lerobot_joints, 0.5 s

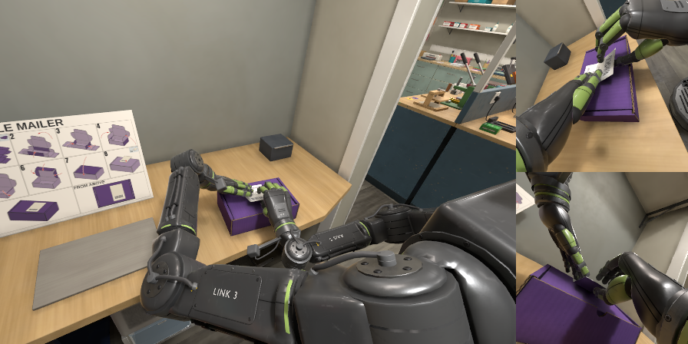R joints 43 -7 -91 77 -55 -93 94, 505 125 963, 88 -9 -47, 47 -5 88, 14, tips 15 32 125, 21 61 125, 4 61 126, -13 62 122, -27 64 109. L joints 47 38 -36 74 83 -80 -45, 531 225 915, -12 -6 -99, -42 91 0, 31, tips 55 -104 74, 27 -143 97, 6 -157 97, -17 -147 94, -39 -123 85. Torso joints 471. Base. Camera 8 404 1454, 73 -37 -58, -39 -91 10
{"right_j1.pos": 43.1, "right_j2.pos": -7.1, "right_j3.pos": -90.7, "right_j4.pos": 77.5, "right_j5.pos": -55.4, "right_j6.pos": -93.1, "right_j7.pos": 94.1, "right_grip.pos": 14, "right_thumb_x.pos": 15.0, "right_thumb_y.pos": 32.3, "right_thumb_z.pos": 124.8, "right_index_x.pos": 21.3, "right_index_y.pos": 61.0, "right_index_z.pos": 125.1, "right_middle_x.pos": 3.5, "right_middle_y.pos": 61.4, "right_middle_z.pos": 125.6, "right_ring_x.pos": -12.6, "right_ring_y.pos": 61.6, "right_ring_z.pos": 121.9, "right_little_x.pos": -27.2, "right_little_y.pos": 63.9, "right_little_z.pos": 109.3, "left_j1.pos": 47.1, "left_j2.pos": 37.6, "left_j3.pos": -36.1, "left_j4.pos": 74.1, "left_j5.pos": 83.1, "left_j6.pos": -80.2, "left_j7.pos": -45.4, "left_grip.pos": 32, "left_thumb_x.pos": 55.4, "left_thumb_y.pos": -104.2, "left_thumb_z.pos": 74.1, "left_index_x.pos": 26.7, "left_index_y.pos": -143.4, "left_index_z.pos": 96.8, "left_middle_x.pos": 6.2, "left_middle_y.pos": -157.0, "left_middle_z.pos": 97.0, "left_ring_x.pos": -16.7, "left_ring_y.pos": -147.3, "left_ring_z.pos": 94.2, "left_little_x.pos": -39.4, "left_little_y.pos": -122.7, "left_little_z.pos": 85.3, "t1.pos": 470.8, "forward.pos": 0.0, "left.pos": 0.0, "turn_left.pos": 0.0}

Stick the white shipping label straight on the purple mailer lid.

{"right_j1.pos": 43.1, "right_j2.pos": -7.1, "right_j3.pos": -90.7, "right_j4.pos": 77.5, "right_j5.pos": -55.4, "right_j6.pos": -93.1, "right_j7.pos": 94.1, "right_grip.pos": 14, "right_thumb_x.pos": 15.0, "right_thumb_y.pos": 32.3, "right_thumb_z.pos": 123.8, "right_index_x.pos": 21.3, "right_index_y.pos": 61.1, "right_index_z.pos": 125.1, "right_middle_x.pos": 3.6, "right_middle_y.pos": 61.7, "right_middle_z.pos": 124.8, "right_ring_x.pos": -12.6, "right_ring_y.pos": 61.0, "right_ring_z.pos": 121.5, "right_little_x.pos": -27.1, "right_little_y.pos": 63.3, "right_little_z.pos": 109.2, "left_j1.pos": 48.9, "left_j2.pos": 37.2, "left_j3.pos": -37.4, "left_j4.pos": 74.0, "left_j5.pos": 81.9, "left_j6.pos": -82.5, "left_j7.pos": -43.1, "left_grip.pos": 29, "left_thumb_x.pos": 55.4, "left_thumb_y.pos": -104.5, "left_thumb_z.pos": 74.2, "left_index_x.pos": 27.0, "left_index_y.pos": -143.7, "left_index_z.pos": 96.8, "left_middle_x.pos": 0.8, "left_middle_y.pos": -151.1, "left_middle_z.pos": 104.0, "left_ring_x.pos": -19.0, "left_ring_y.pos": -141.4, "left_ring_z.pos": 101.3, "left_little_x.pos": -39.4, "left_little_y.pos": -122.8, "left_little_z.pos": 85.2, "t1.pos": 470.6, "forward.pos": 0.0, "left.pos": -0.1, "turn_left.pos": 0.0}
